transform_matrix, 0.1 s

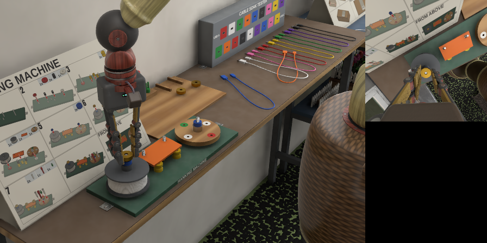R 476 392 113, 0 -1 -100, -49 -87 1, 27. Base. Camera -178 1136 761, 48 -71 -51, -83 -56 0
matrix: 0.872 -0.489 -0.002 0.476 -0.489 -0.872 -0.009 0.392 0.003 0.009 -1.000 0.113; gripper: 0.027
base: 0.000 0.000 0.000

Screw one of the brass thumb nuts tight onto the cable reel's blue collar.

matrix: 0.626 -0.780 -0.001 0.476 -0.780 -0.626 -0.009 0.392 0.006 0.007 -1.000 0.113; gripper: 0.000
